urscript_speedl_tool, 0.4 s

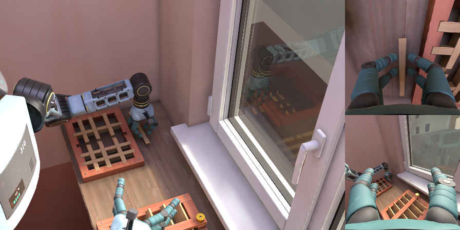R -47 857 657, 31 7 95, 94 13 -32, 112, tips 19 -66 131, 19 66 131, -19 66 131, -19 -66 131. L -96 1255 1284, 0 100 0, -91 0 -41, 19, tips 19 18 131, 19 -18 131, -19 -18 131, -19 18 131. Base. Camera 2076, 1 67 74, 100 -1 0

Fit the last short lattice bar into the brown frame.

speedl(in_tool([0.000, 0.000, 0.000, 0.00, 0.00, 0.00]), a=5) # right
rq_move(0) # right
set_thumb([0.000, 0.000, 0.000]) # right
set_index([0.000, 0.000, 0.000]) # right
set_middle([0.000, 0.000, 0.000]) # right
set_ring([0.000, 0.000, 0.000]) # right
speedl(in_tool([0.001, 0.001, 0.044, 0.00, 0.00, 0.00]), a=5) # left
rq_move(210) # left
set_thumb([0.000, 0.000, 0.000]) # left
set_index([0.000, 0.000, 0.000]) # left
set_middle([0.000, 0.000, 0.000]) # left
set_ring([0.000, 0.000, 0.000]) # left
set_base([0.000, 0.000, 0.000])
